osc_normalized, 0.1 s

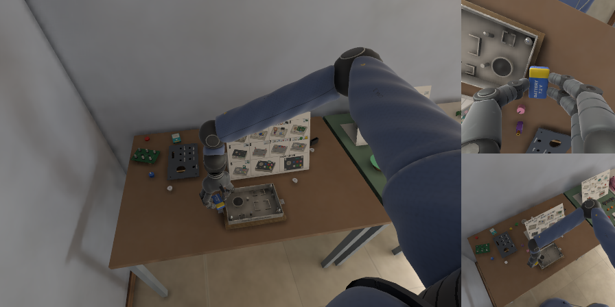R 627 -81 92, 0 0 -100, -22 98 0, 32, tips 0 -27 176, 15 28 178, -15 28 178. Base. Camera 135 -23 923, 66 -15 -74, -23 -97 0

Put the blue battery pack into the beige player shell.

[-0.054, -0.146, 0.001, 0.004, 0.006, 0.237, 0.77, 0.000, 0.000, 0.000, 0.000, 0.000, 0.000, 0.000, 0.000, 0.000, 0.000, 0.000, 0.000]
